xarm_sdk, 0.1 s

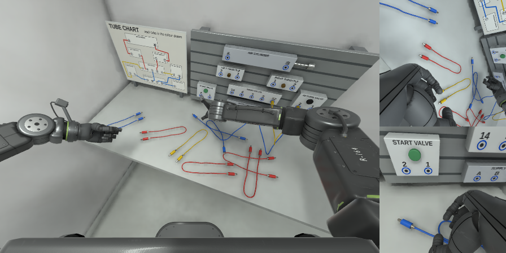R 618 -81 77, 26 48 -83, 69 -70 -19, 14, tips 14 21 90, 14 59 92, 6 36 62, -9 34 56, -18 33 50. L 429 241 217, 3 -100 -9, -54 -9 84, 14, tips 14 -21 90, 14 -59 92, 5 -36 63, -8 -33 56, -18 -32 50. Base. Head 0 52. Camera 129 2 613, 62 0 -78, 0 -100 0
right.set_servo_cartesian([617.7, -81.4, 76.9, -167.2, -31.2, 37.7])
right.set_gripper_position(152)
right.move_thumb(13.9, 20.5, 90.4)
right.move_index(14.0, 58.7, 91.6)
right.move_middle(5.6, 36.3, 62.1)
right.move_ring(-8.8, 33.7, 55.5)
right.move_little(-18.3, 33.1, 50.1)
left.set_servo_cartesian([428.8, 240.5, 216.7, 96.1, -32.7, -1.7])
left.set_gripper_position(150)
left.move_thumb(14.0, -20.6, 90.5)
left.move_index(14.1, -58.7, 91.7)
left.move_middle(5.0, -36.3, 62.6)
left.move_ring(-8.4, -33.3, 55.7)
left.move_little(-18.0, -32.5, 49.8)
base.move(0.0, 0.0, 0.0)
head.move(-0.1, 51.6)

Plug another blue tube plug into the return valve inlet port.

right.set_servo_cartesian([656.1, -66.4, 47.7, -179.7, -37.8, 53.3])
right.set_gripper_position(156)
right.move_thumb(13.9, 20.4, 90.4)
right.move_index(14.2, 58.4, 91.1)
right.move_middle(5.6, 36.9, 61.9)
right.move_ring(-8.9, 33.8, 55.3)
right.move_little(-18.1, 33.0, 50.2)
left.set_servo_cartesian([428.6, 240.7, 216.7, 96.1, -32.8, -1.7])
left.set_gripper_position(153)
left.move_thumb(14.0, -20.6, 90.4)
left.move_index(13.9, -58.9, 91.7)
left.move_middle(5.0, -36.4, 62.3)
left.move_little(-17.8, -32.4, 49.8)
base.move(0.2, 0.0, 0.0)
head.move(-0.1, 51.4)
